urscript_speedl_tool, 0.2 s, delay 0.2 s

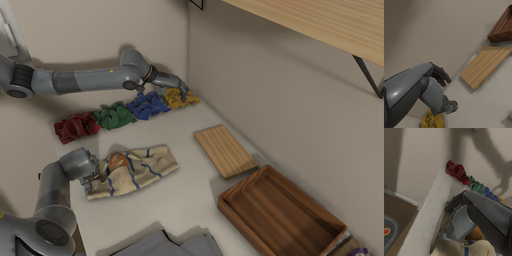R -335 723 576, 0 100 1, -31 -1 95, 45, tips 16 15 123, 26 77 125, 6 76 124, -15 77 121. L -50 564 841, 18 97 15, -95 21 -24, 49, tips 17 -14 123, 27 -79 124, 6 -80 124, -16 -80 121. Camera 740, 2 64 77, 100 -3 0

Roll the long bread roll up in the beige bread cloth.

speedl(in_tool([0.000, 0.000, 0.000, 0.00, 0.00, 0.00]), a=5) # right
rq_move(155) # right
set_thumb([0.000, 0.025, -0.001]) # right
set_index([0.000, -0.019, 0.000]) # right
set_middle([0.000, -0.006, 0.004]) # right
set_ring([0.006, -0.035, 0.000]) # right
speedl(in_tool([0.000, 0.000, 0.000, 0.00, 0.00, 0.00]), a=5) # left
rq_move(124) # left
set_thumb([0.000, 0.000, 0.000]) # left
set_index([0.000, 0.000, 0.000]) # left
set_middle([0.000, 0.000, 0.000]) # left
set_ring([0.000, 0.000, 0.000]) # left
